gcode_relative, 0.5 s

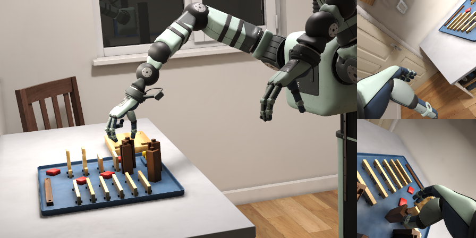R 626 -217 123, 0 0 -100, 100 2 0, 43, tips 13 12 105, 20 67 105, 5 68 105, -9 34 56. L 437 352 266, 0 0 -100, -100 0 0, 81, tips 13 10 103, 18 -89 104, 3 -89 105, -11 -90 102. Base. Camera 1152 1436 554, -38 -90 -22, -91 41 -7

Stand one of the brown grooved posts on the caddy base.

T1 G91 G1 X-2.5 Y-3.0 Z-5.9 A0.1 B-0.4 C-0.5 S43.8
T2 G91 G1 X-0.1 Y0.3 Z0.0
